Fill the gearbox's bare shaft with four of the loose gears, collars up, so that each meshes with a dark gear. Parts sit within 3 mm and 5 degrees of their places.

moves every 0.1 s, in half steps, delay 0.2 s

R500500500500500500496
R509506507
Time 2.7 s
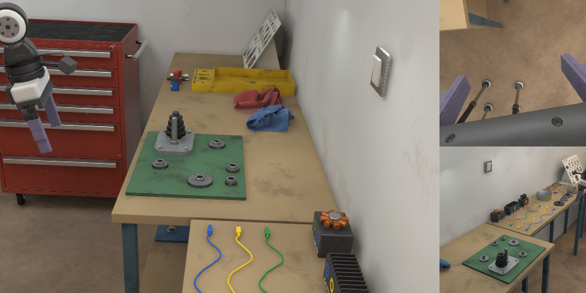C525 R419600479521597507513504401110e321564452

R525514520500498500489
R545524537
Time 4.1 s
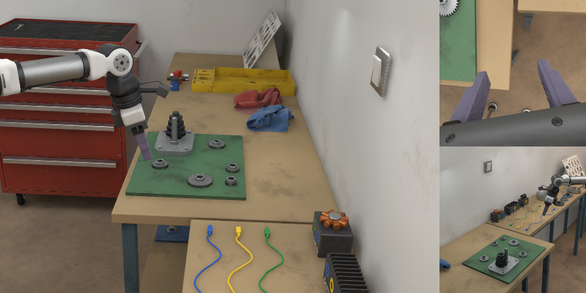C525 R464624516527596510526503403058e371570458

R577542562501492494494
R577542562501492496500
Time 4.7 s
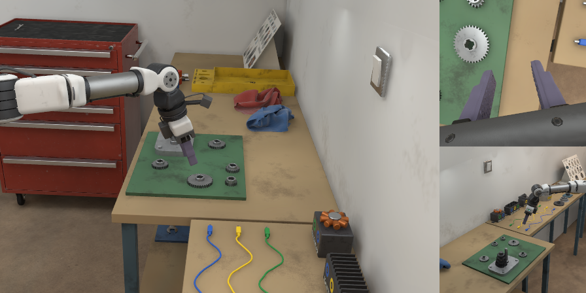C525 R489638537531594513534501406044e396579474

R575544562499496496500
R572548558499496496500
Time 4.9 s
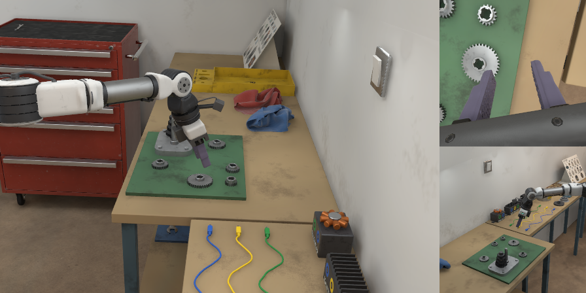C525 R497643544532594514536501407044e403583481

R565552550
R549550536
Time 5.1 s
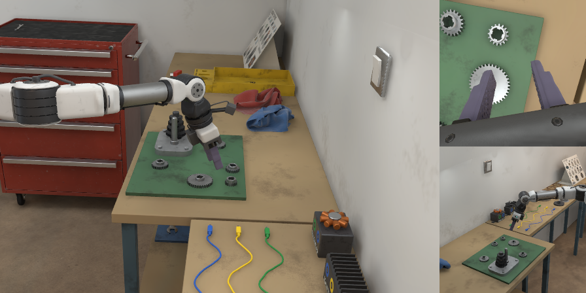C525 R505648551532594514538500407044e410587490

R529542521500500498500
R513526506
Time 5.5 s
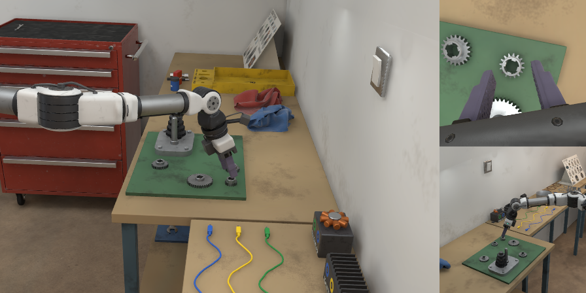C525 R514658558533593514539500408044e417594503

hold
R500500500
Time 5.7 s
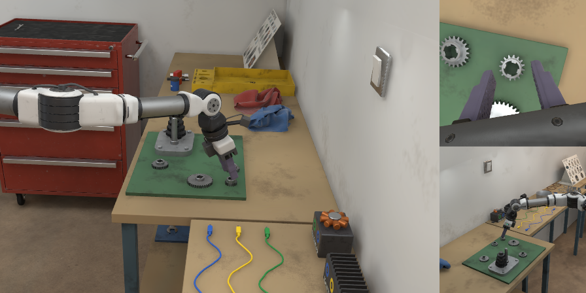C525 R514658558533593514539500408044e417595504

R504504503
R509510507500500500494
R509520507
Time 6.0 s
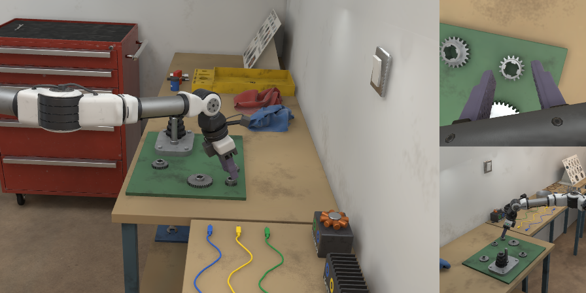C525 R515658558534593514539500408044e417595504

R503526505
R500522502
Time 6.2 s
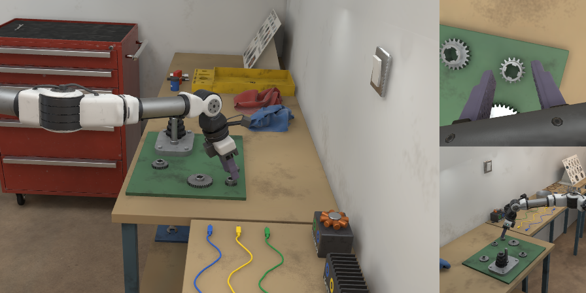C525 R515659559534593514539500408044e418596505

hold
hold
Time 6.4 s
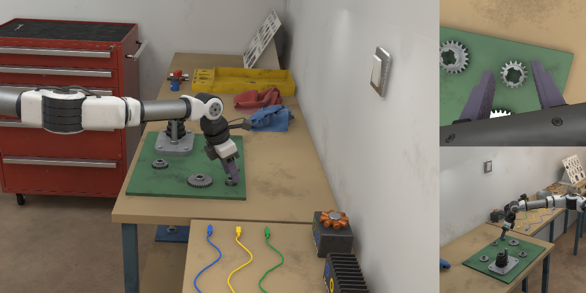C525 R516662560534593514539500408044e418597506

R500498498500500500462
hold
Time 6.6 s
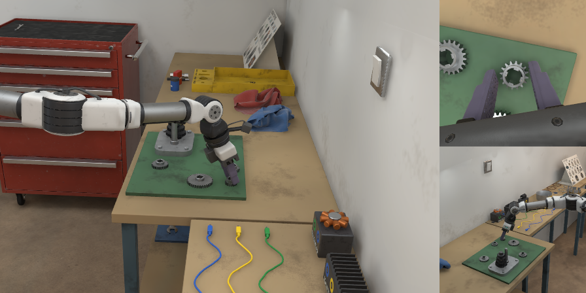C525 R516663560534593514539500408038e418598506

hold
hold
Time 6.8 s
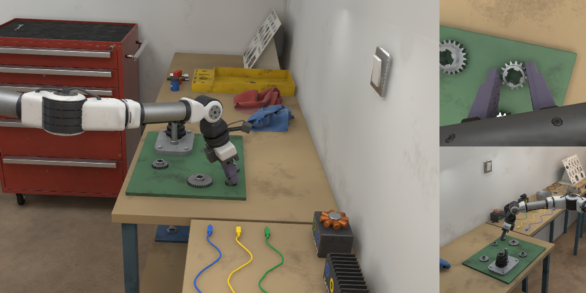C525 R516663560534593514539500408025e418598506

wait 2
R497478504500498500500
R494452511500496500500
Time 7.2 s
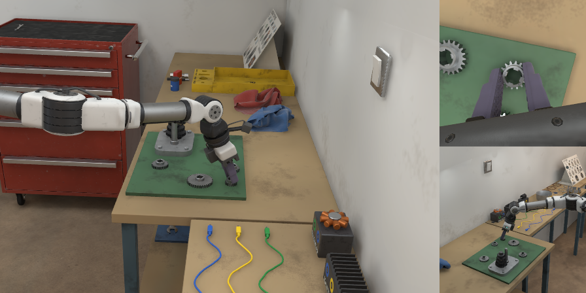C525 R516663559534593514539500408025e418598506

R480432527498486502500
R462426547497474504500
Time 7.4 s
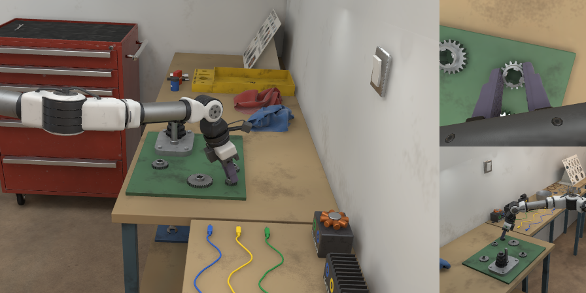C525 R516662560534593514539500408025e418597506

R450434565497466504500
R441450578499460504500
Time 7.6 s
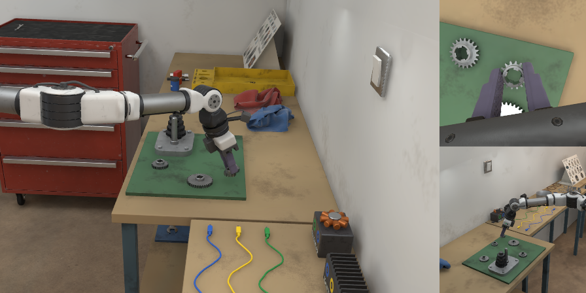C525 R514655562533593515543500410025e418593506

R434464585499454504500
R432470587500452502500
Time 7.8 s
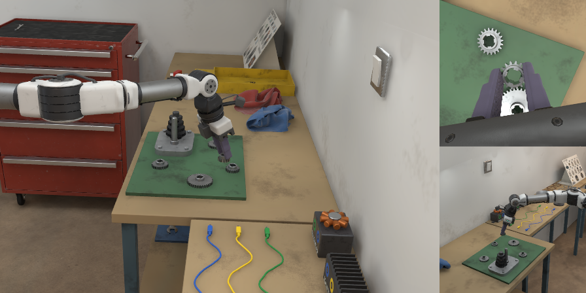C525 R508647569530594518554499416025e418589506

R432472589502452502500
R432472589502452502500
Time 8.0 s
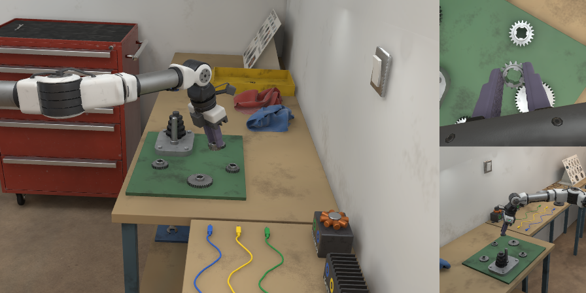C525 R501643578525594522568499426025e418587506

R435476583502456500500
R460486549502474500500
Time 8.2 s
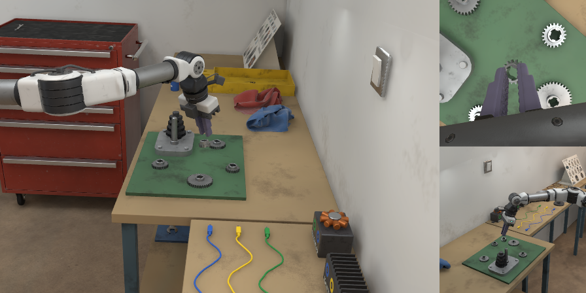C525 R494640588520594527580500440006e418587508

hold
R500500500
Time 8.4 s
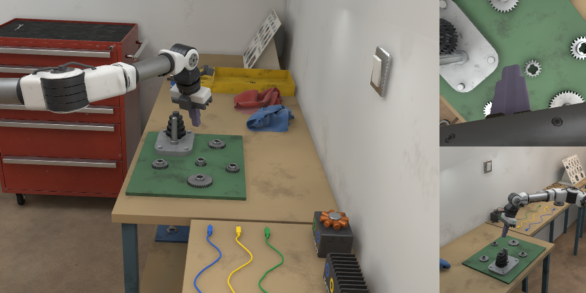C525 R486637597515594530589500455000e419586511

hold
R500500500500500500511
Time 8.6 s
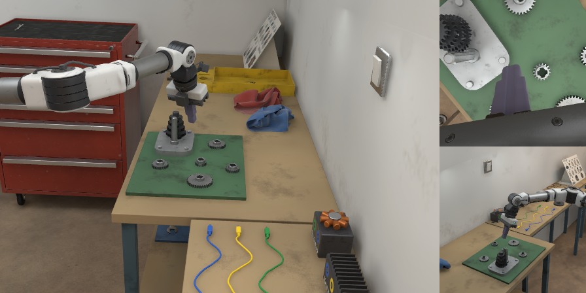C525 R485636599514594531591500458000e419586511

R507512493500504500500
R515528482500508500533
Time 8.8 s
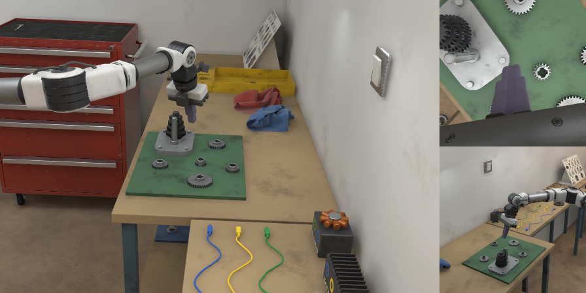C525 R485636599514594531591500458000e419586511

R522548473500516498500
R528564466500524498529
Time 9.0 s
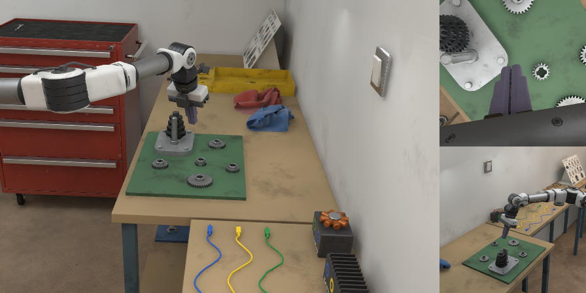C525 R486638598515594531590500456007e419586511

R529570466502528498500
R525572469502526498500
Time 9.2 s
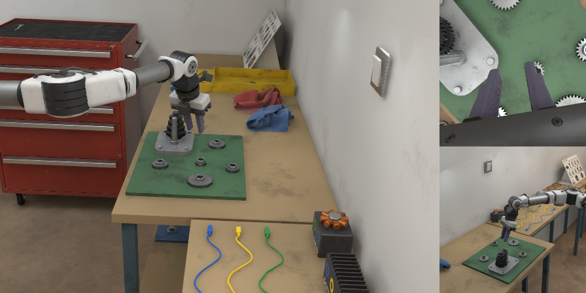C525 R488644595517594530587500450036e419588510

R517560478502518498500
R510542489500510498500
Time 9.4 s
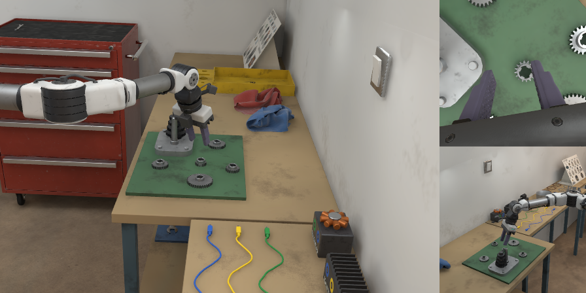C525 R492652591521594529581500441044e419592508

R505522495
R500508498
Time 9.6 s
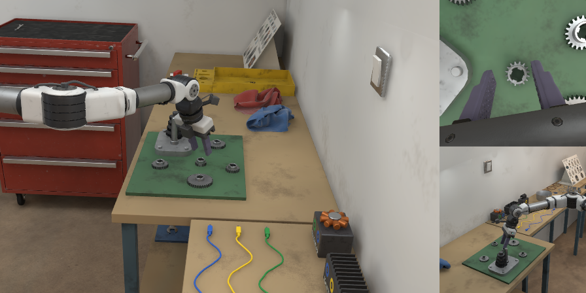C525 R493658589523593528577500436044e418595507

hold
R500500500
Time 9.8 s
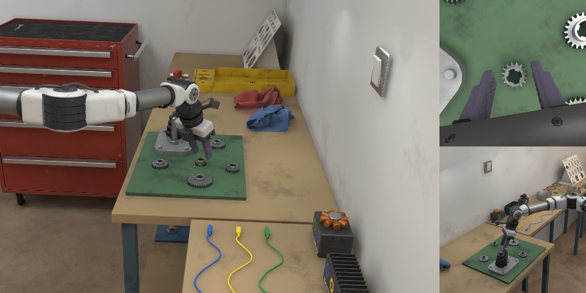C525 R494660589523593527577500436044e418596507

R500500500500500500497
R498506500
R498514500
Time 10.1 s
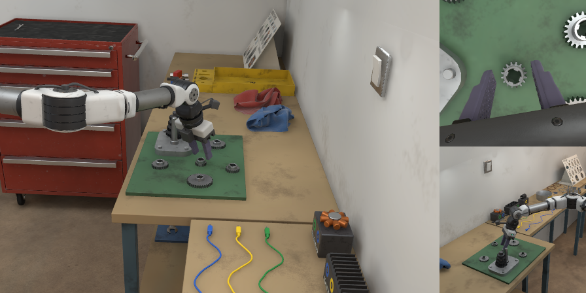C525 R494660589524593527577500436044e418596507

R498518500
R498516500
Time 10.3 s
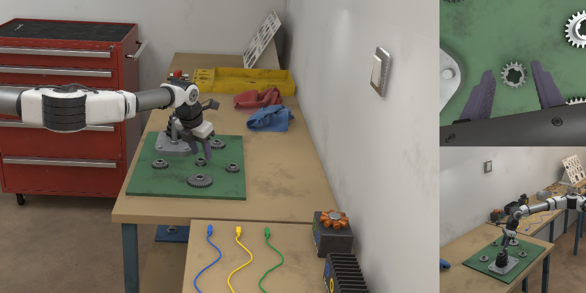C525 R493661589524593527577500436044e418596507

R498510500500500500497
hold
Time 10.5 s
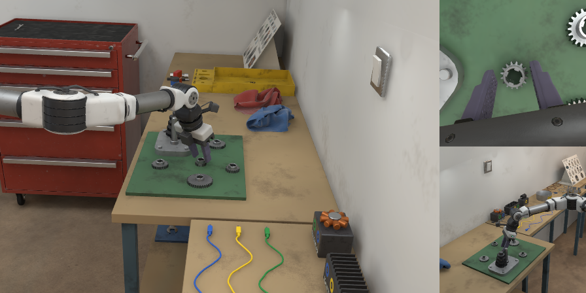C525 R493663589523593527577500436041e418597507

hold
R500500500500500500462
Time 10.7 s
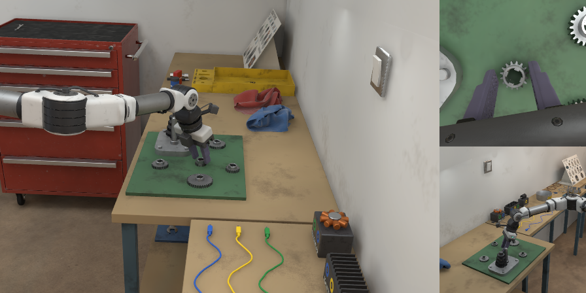C525 R493664589523593527577500436038e418598506

hold
hold
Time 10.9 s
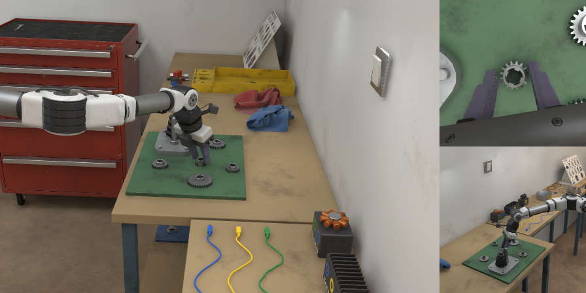C525 R493664589523593527577500436031e418598506

hold
hold
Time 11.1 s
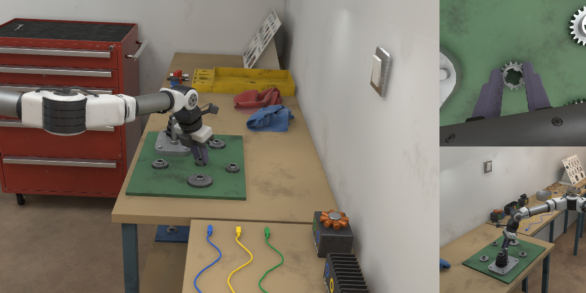C525 R493664589523593527577500436025e418598506

hold
R500478502500498500500
R497454506500494500500
R487434516500488502500
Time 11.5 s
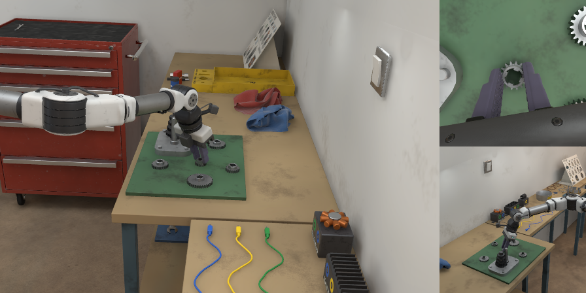C525 R493663589523593527577500436025e418598506

R475422531500480502500
R465422545500470500500
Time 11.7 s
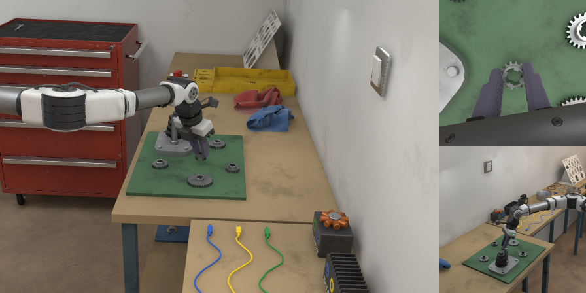C525 R492657590522593528579500438025e418596506

R457428556500466500500
R452438565500466500500
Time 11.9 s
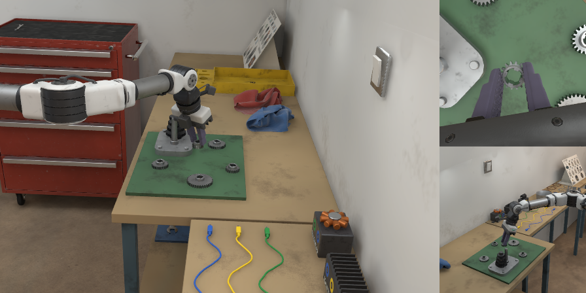C525 R489648594520593530584500445025e418592507

R447446571500466500500
R445454568500470500500
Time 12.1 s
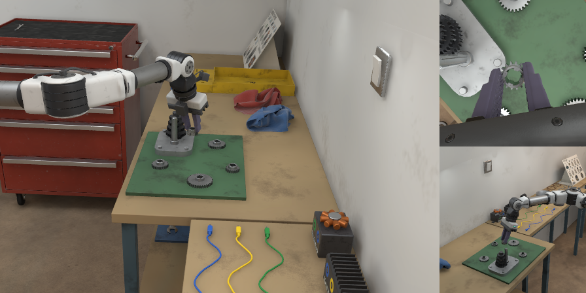C525 R484641600516593532590500457025e419589509

R450462563502476500500
R465486545502486500500
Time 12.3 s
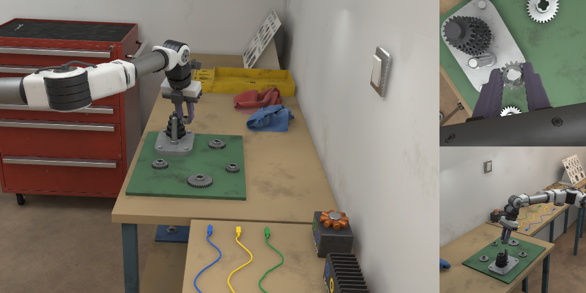C525 R478635608512593534595499469025e420586513

R480508527500494500500
R490512513
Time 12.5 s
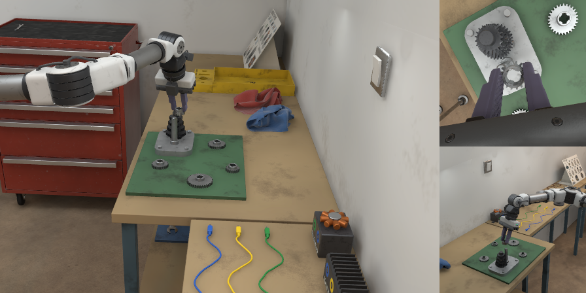C525 R473632614509593535597500476025e420585516

hold
hold
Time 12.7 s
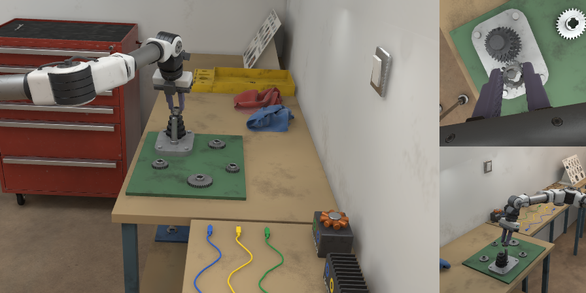C525 R471633617508593535597500478025e421585518

hold
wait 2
R496504499
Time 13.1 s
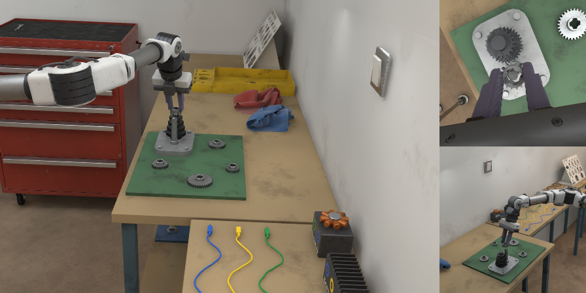C525 R471634617508593535597500478025e421585518

R492506499
R494510497
R498512498
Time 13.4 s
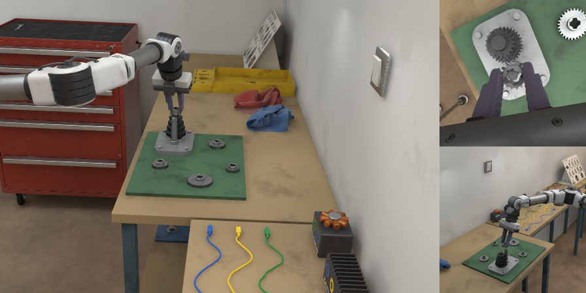C525 R471634617508593535597500478025e421585518

R500516500
R500518502
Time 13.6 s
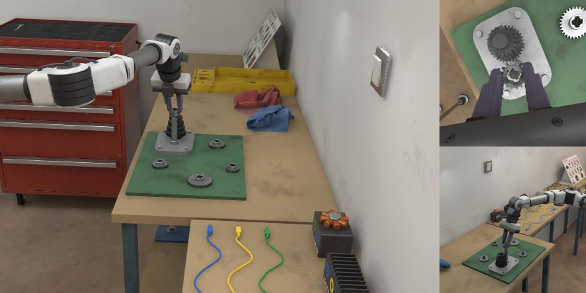C525 R470635616509593535597499477025e420585517

R498518502
R500520500
